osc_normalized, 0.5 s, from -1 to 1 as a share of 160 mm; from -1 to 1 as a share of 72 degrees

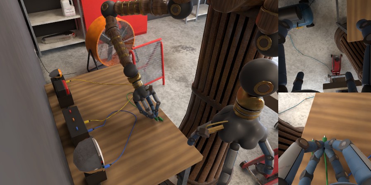R 347 -102 52, -4 72 -69, 73 -46 -51, 6, tips 0 -13 177, 12 -1 177, 2 12 178, -13 -2 178. L 468 384 355, -1 0 -100, 46 -89 0, 195, tips 0 110 179, 110 0 179, 0 -110 179, -110 0 179. Camera 890 531 898, -44 -63 -63, -81 58 -1

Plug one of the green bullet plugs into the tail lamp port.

[-0.004, -0.004, 0.004, 0.000, 0.000, 0.000, 1.00, 0.000, 0.000, 0.000, 0.000, 0.000, 0.000, 0.000, 0.000, 0.000, 0.000, 0.000, 0.000, 0.000, 0.000, 0.000, 0.000, 0.000, 0.000, -1.00, 0.000, 0.000, 0.000, 0.000, 0.000, 0.000, 0.000, 0.000, 0.000, 0.000, 0.000, 0.000]
